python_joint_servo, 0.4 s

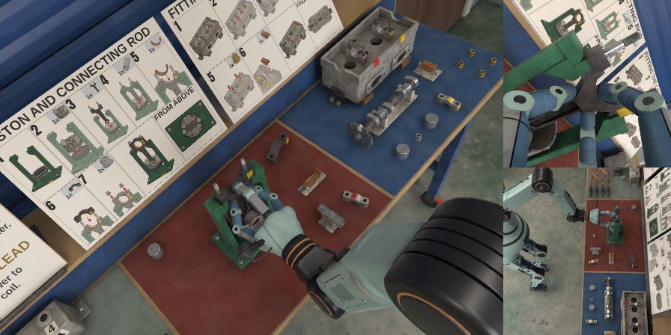R joints -2 36 121 6 -74 58, 638 0 186, 100 -7 -1, -5 -86 50, 26, tips 0 -22 146, 18 11 146, -18 11 147. Torso joints 274. Base. Camera 269 167 863, 49 -27 -83, -69 -71 -17
arm.servo_j([-0.040, 0.620, 2.113, 0.109, -1.292, 1.014])
arm.gripper.move(0.026)
arm.move_thumb(0.000, -0.022, 0.146)
arm.move_index(0.018, 0.011, 0.146)
arm.move_middle(-0.018, 0.011, 0.147)
torso.move(0.274)
base.move(0.000, 0.000, 0.000)

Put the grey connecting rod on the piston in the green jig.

arm.servo_j([-0.039, 0.608, 2.153, 0.106, -1.318, 1.016])
arm.gripper.move(0.030)
arm.move_thumb(0.000, -0.023, 0.145)
arm.move_index(0.019, 0.011, 0.146)
arm.move_middle(-0.020, 0.012, 0.146)
